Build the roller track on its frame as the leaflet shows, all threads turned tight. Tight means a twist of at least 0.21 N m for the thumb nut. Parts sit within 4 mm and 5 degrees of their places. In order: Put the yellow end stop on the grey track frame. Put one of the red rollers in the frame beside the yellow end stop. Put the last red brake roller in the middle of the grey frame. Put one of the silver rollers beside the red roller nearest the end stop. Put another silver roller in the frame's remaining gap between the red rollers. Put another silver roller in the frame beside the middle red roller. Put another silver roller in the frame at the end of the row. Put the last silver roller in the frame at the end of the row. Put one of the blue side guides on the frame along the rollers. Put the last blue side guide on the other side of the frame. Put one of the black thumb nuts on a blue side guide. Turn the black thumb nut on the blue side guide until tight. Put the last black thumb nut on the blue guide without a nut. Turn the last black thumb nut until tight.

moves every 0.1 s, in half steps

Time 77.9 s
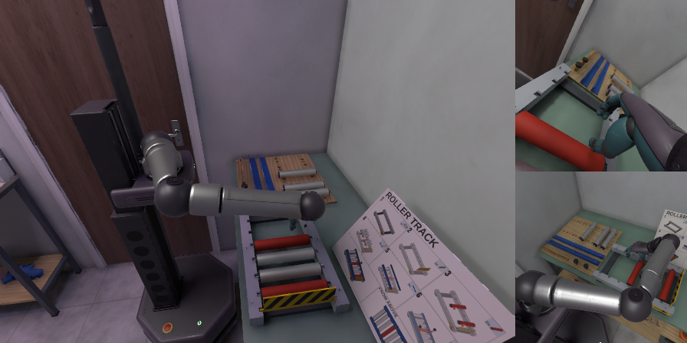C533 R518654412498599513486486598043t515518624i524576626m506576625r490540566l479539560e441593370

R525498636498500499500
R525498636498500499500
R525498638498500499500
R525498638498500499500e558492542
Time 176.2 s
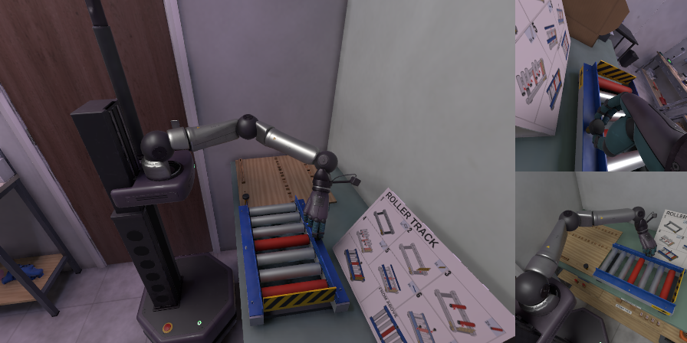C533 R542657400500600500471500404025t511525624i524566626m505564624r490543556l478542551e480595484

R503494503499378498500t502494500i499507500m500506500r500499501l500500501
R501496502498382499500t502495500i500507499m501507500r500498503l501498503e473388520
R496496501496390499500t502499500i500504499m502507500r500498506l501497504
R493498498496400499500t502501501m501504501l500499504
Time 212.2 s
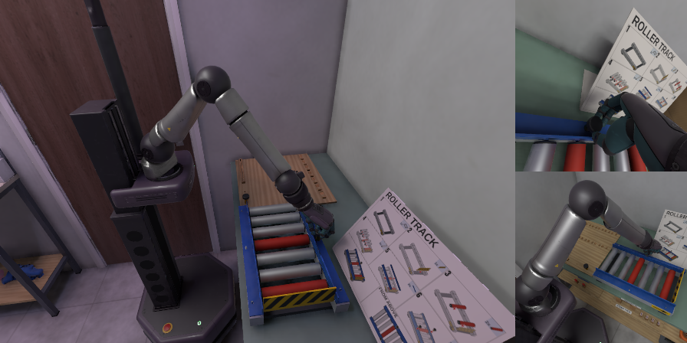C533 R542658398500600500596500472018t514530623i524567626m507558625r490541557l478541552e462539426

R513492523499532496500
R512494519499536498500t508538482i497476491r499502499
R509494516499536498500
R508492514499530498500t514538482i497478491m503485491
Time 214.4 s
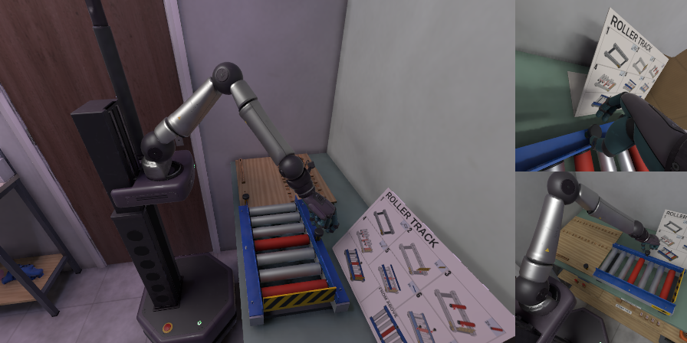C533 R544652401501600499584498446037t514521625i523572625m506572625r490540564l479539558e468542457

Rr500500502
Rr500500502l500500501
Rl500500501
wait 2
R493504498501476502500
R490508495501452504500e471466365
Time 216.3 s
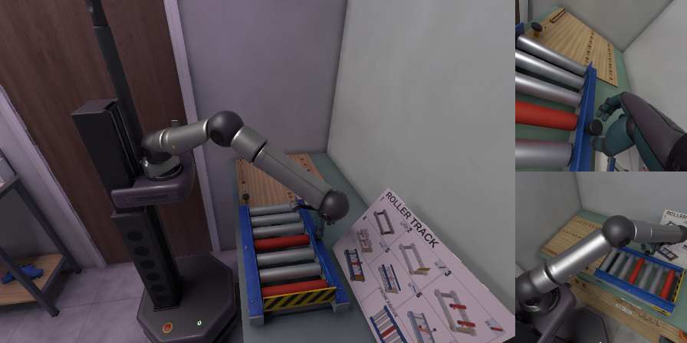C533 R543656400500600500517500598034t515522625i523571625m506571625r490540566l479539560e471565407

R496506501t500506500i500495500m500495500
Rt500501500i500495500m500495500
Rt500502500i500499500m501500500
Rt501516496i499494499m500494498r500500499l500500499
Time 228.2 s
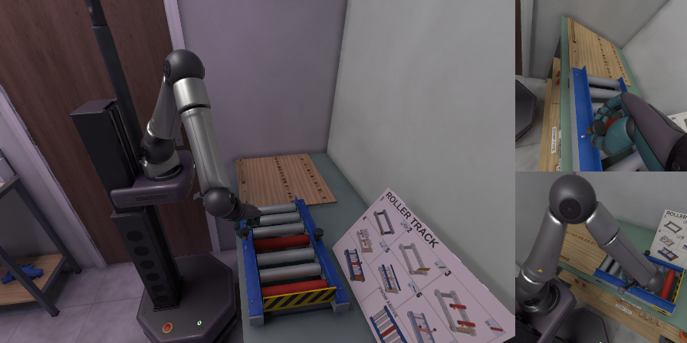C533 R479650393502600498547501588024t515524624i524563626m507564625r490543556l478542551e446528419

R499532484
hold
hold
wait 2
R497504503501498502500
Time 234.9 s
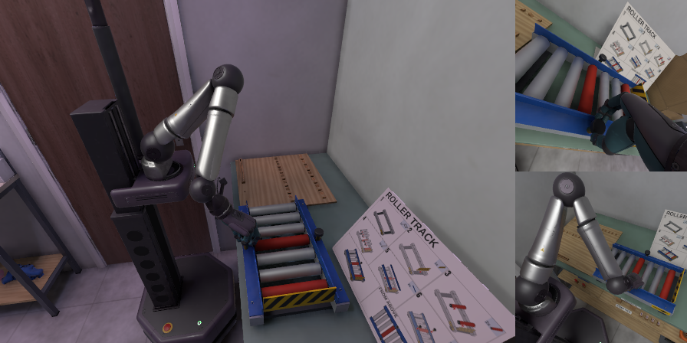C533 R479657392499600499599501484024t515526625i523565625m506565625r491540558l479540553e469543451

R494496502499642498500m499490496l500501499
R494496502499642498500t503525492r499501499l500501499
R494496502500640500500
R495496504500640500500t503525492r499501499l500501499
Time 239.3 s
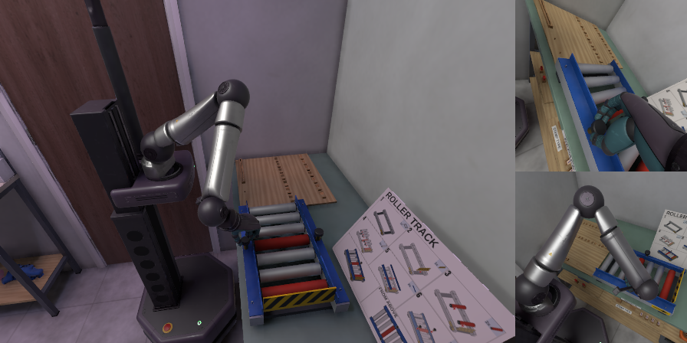C533 R479657392500600500576500565024t516526624i524564625m506565625r490541557l479541552e474551437

R499496498499642498500t498524492m500488495r499501499e478456560
R499496498499642498500t498523493i499490497l500501499
R497496497498642499500r500501499
R497496497498642501500r500502499e467464609
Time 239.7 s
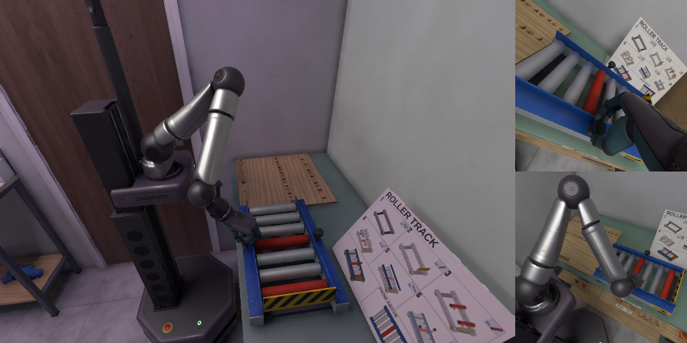C533 R480657392500600500600500492024t515525624i524563625m506565625r490542556l478542551e470544447

R494496495500642500500
R493496498499640498500t501525492
R491496498498640499500
R490496501498640501500
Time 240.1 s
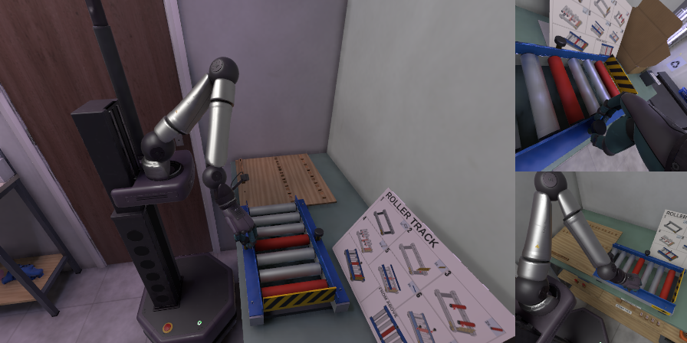C533 R480657392500600501564500423024t515526624i524563625m506566625r490543556l478542551e464539466

R490496501498640501500t501526491i498489496m500486494
R490498501498640501500e458450462
R490496503499638502500e470450409
R492496500499638502500i497486496m499483494e484462371
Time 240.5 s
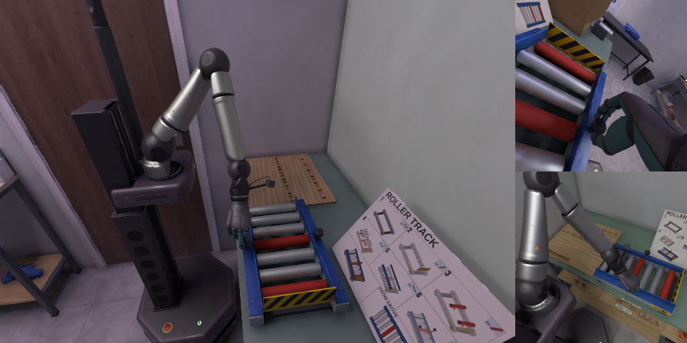C533 R480657392501600501499501400024t516527624i525565625m507567626r490543556l478542551e457532465

R492494502499598502500t500514496i498492498m499490497e490476386
R492494500499516502500t499502500i500499500m500499500
R492496502501450502500t499498500i500502500m500502500
R494496502501426502500t498497500i500504500m500505500
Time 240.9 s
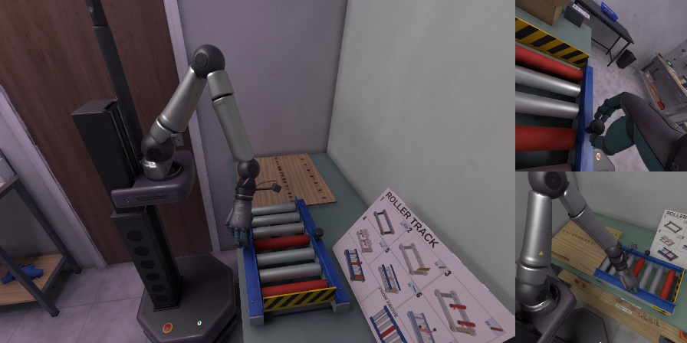C533 R479657391500600499478499403029t516524624i525567626m507568626r490543556l478542551e455529453

R497498503502430501500t498496499i500507499m500507499r500499502l500499501
R501498502502440499500t499496500i499506500m499504500r500498504l500498504
R500500500502446499500t500498500i499503500m499501500r500497505l501497504e518526576
R496502501501448502500r500499506l501499505
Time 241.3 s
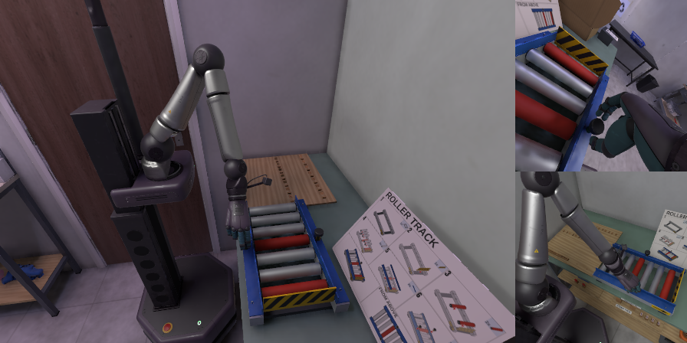C533 R479657392500600500512500401038t515521624i524573626m507573626r490540561l478539555e454529459

R494500502501446502500e563620667
R499496502500442500500r500500504l500500503
R504490499499438498500e557636613
R506490498499436496500l500500502
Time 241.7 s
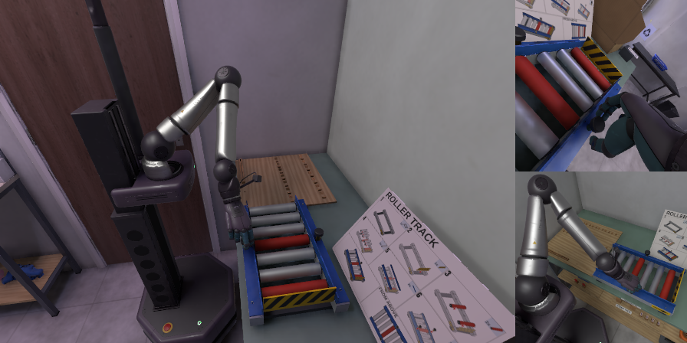C533 R478657392499600501543501410037t515521624i524573625m506573626r490540565l478539558e465549483

R503494497499424498500r500500501
R501498498499402498500e562572455
R501498498500380500500e564542398
R499498496501368498500
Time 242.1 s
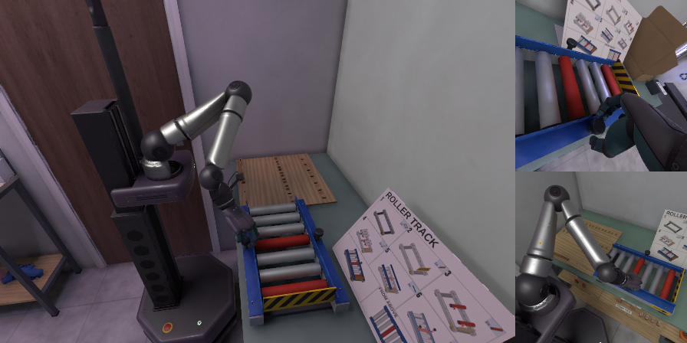C533 R479656392498600499585501447037t515521624i524573625m506573626r490540566l478540560e474562480

R499498496501362498500
R498500499503362497500e544530356
R498500499504362499500
R496500499504362499500e525540393
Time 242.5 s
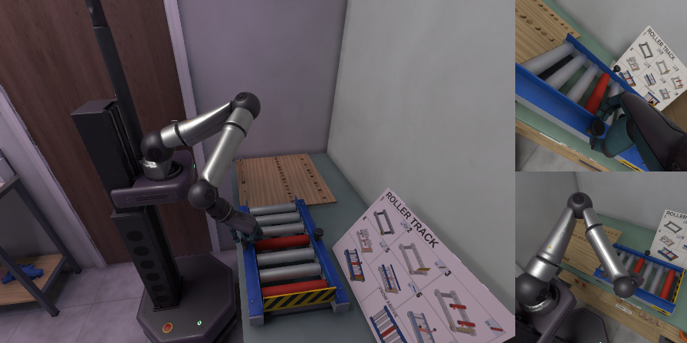C533 R480656392499600498597501523037t515521624i524573625m506573626r490540566l478540560e482566458

R496500499504362501500e510514405
R496502501504362501500e493478410
R496502501504362501500t500510500i500489500m500489500e476442415
R498498499504362499500t500510498i499495499m500494498r500500499l501500499e460422420
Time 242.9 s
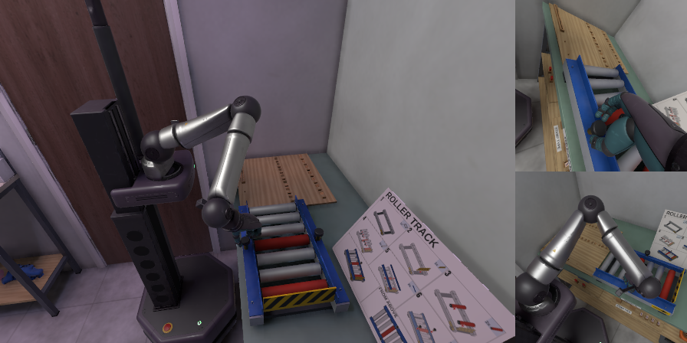C533 R479657392499600499561501579033t515522624i524570626m506570626r490540566l478540560e482565444

R499496498501386498500t502524493i498489497m499489495r500500497l501500498e458426435
Rt503537484i498486494m499486492l501500497e464442456
R504496499499490498500t502539482i498485494m499483492r500500497
R504494501500552500500t500539482i498483494m500481492r500500497l500500498
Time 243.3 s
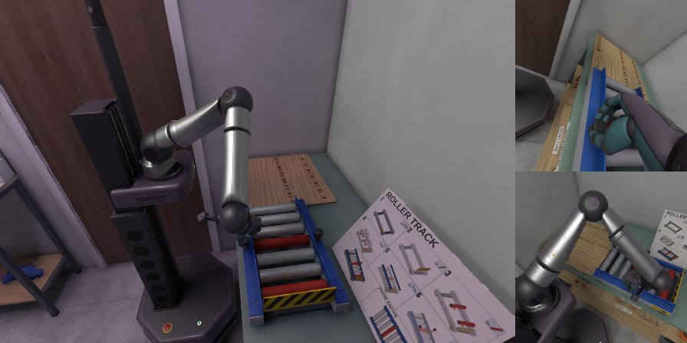C533 R478657392500600500521500598022t520529623i523564624m505566624r490540562l479540556e476555435

R504494501500598500500t499538482r500500497l500500498e477462498
R504494501500626500500t498538482r500500497l500500498
R502494499499636498500t498537482r500500497l501501498e477456528
R502494499499640498500t497536484i497485495m498483493l500501498
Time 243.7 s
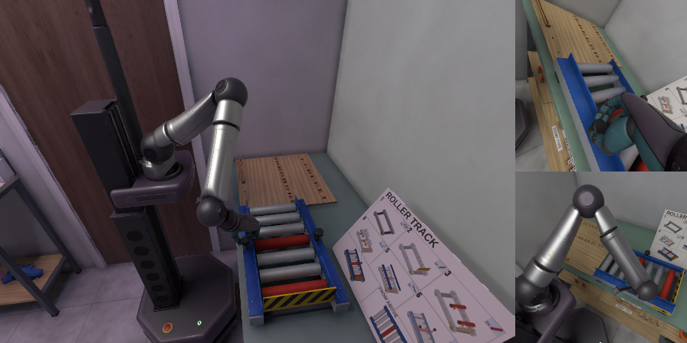C533 R479657392500600500577500564022t519528624i524564624m507566624r490540559l479540554e473549435

R501494498499642498500t498534485i498486495r500501498l500501498e476454561
R501494498499642498500t498533486m499484493l500501498
R501494496499642498500t497532487i498487496m500484494r500501498
R498494494500642500500i498488496m500485494r499501499l500501499
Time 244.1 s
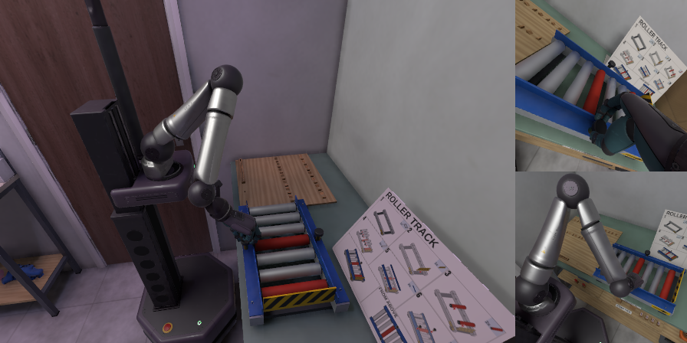C533 R479657393500600500600500491022t518528624i524563624m505566625r490541557l478541551e469542446

R496494495500644500500t497531487i498489496m500485494r499501499e468476628
R494494495498644501500t497530488r500502499
R493494496498644499500t497529489i498490497m500486495
R491494496498644499500
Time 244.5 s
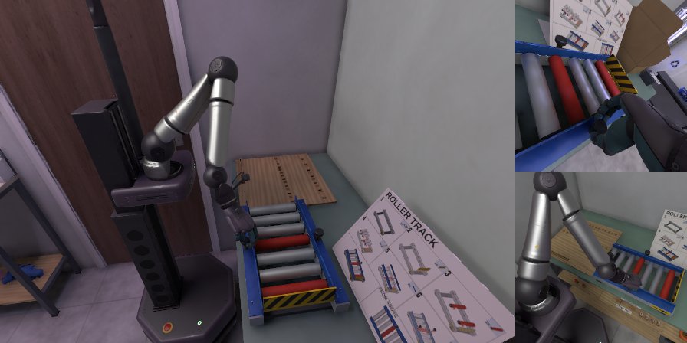C533 R480657392500600500563501423023t516528624i524563624m506567625r490543556l478542551e464539466

R489496497499642498500t498528489
R489496499500642500500t498527490e461450459
R487496499499642502500m500486494e472450404
R487494499499642502500t498525491m500485494e485462369
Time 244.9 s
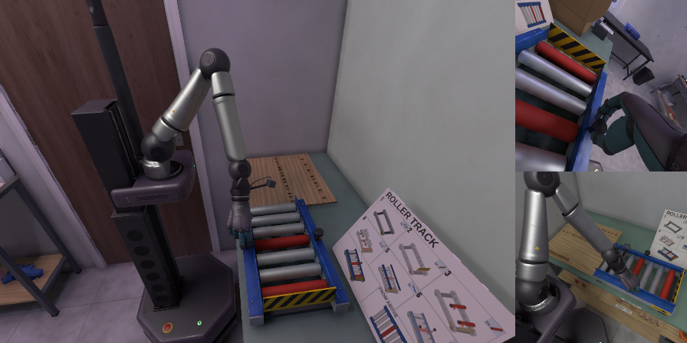C533 R480657392501600501489501401023t516528624i524564625m506568625r490543556l478542551e458533464

R488494501499594502500t498513496i499495498m500492497e489476391
R488494501499512502500t500501500i499500500m499500500e482478445
R488494503501448502500t500498500i500502500m499502500e479482498
R488494503500428500500t499497499i500504500m500504500e481488526
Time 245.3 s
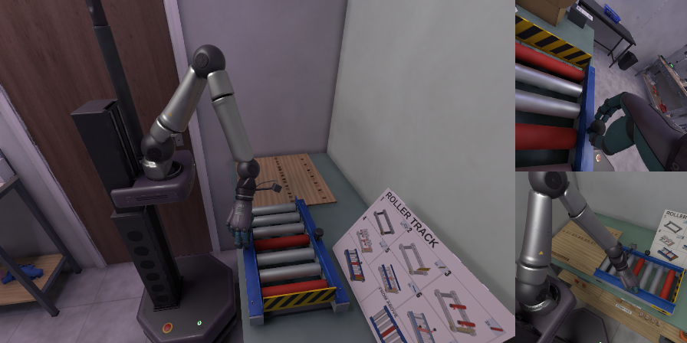C533 R479657391500600500480500402028t518524624i524566625m506569625r490543556l478542551e455529453

R493496504500434500500t497495499i500506500m500506500r500499502l500499501e490498538
R497498503500442500500i499507500m500503500r500496503l501498505e503510553
R498500501500446500500i499504500r500499505l500499503
R494502502502448501500t499499501r500499503l501498503e549586642
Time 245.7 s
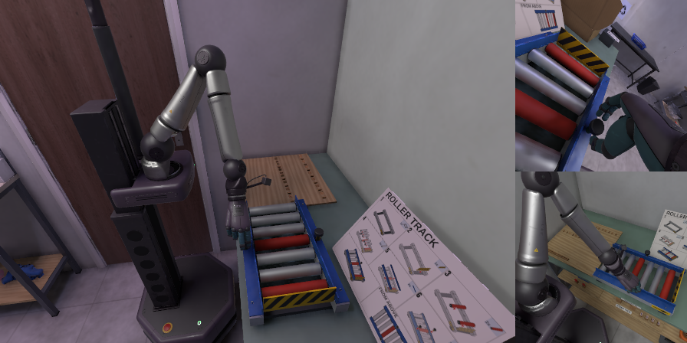C533 R479657391500600500514500401038t515520623i524573625m506573625r490541560l478540555e455530461

R495500504502444501500t500500501r499501505l501498503e562626663
R499494502500440500500i500499501e558632635
R504490499499434498500t500501500r500501503l500500502
R505490496499430496500i500499500r500500502l500500502
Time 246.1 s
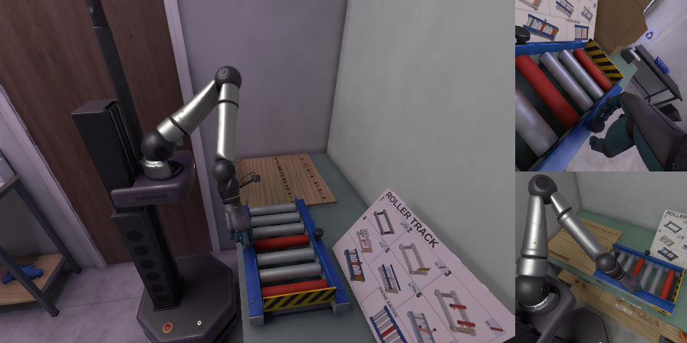C533 R478657392498600501542501409037t515521624i524573626m506573625r490541564l479539558e465549483

R503496497499410498500
R503498497499388498500r500499501l500500501e570572434
R501500498501372498500r500499501
R499498498501364498500
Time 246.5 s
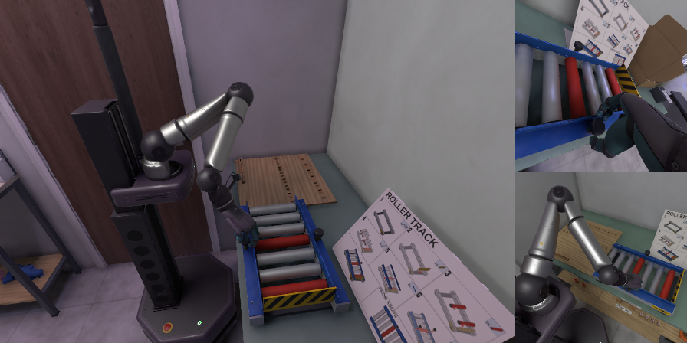C533 R479656392498600499585501447037t515521624i523572625m506573625r490540566l478538559e476562477

R498500499501362498500
R498500499504362499500e539536368
R496500499504362499500
R496500501504362501500
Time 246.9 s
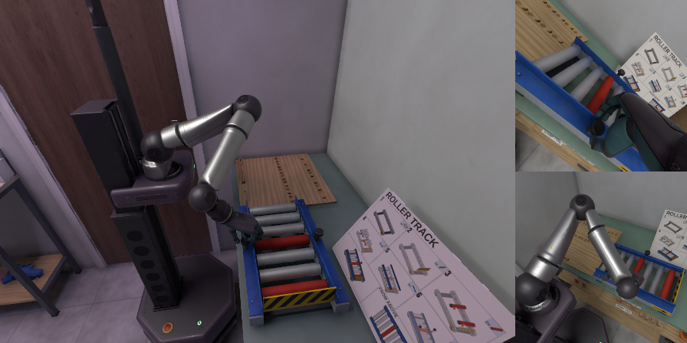C533 R479657392499600498595501532037t515521624i523572625m506573625r490540566l478539559e483568456

R496500501504362501500e500494406
R496502501504362501500t500505500i500495500m501494500e480450408
R498500501504362499500t500504500i500499500m500498500e459412410
R498498499504368499500t501517496i499492498m500493497r500500498l501501499e452412420
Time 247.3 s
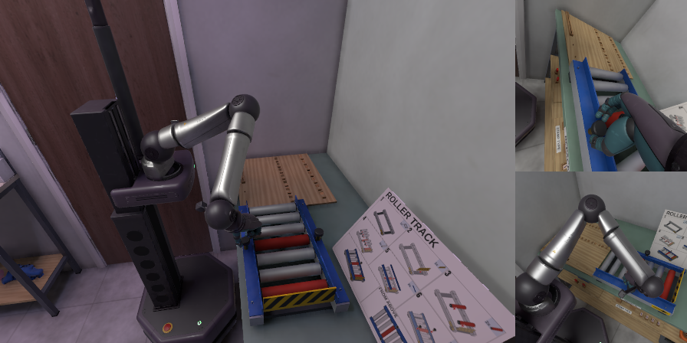C533 R479657392499600500545500589032t516523624i523570625m506570625r490540566l478539559e481563442

R501494498501404498500t502532489i498486496m499487495r500500497l501500497e462436447
R503494497499446498500t503541482i498481494m499483493r500500497l501500497
Ri499486495r500500497l501500497
Rt500539481i498483494m500481492r500500497
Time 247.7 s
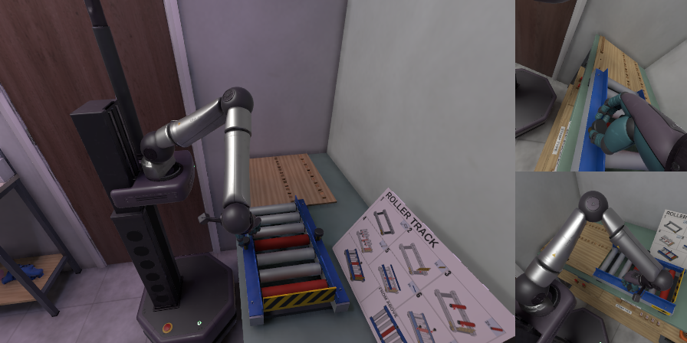C533 R478657392500600500514500599021t521529624i523564624m505566624r490540562l479539556e477556435

Rr500500497l500500498
Rt498538481r500500497l500500498
R505496503500524500500t498537483m500482493l500501498
R505496503500566500500t497536484i499484495m500483493r500501497l500501498
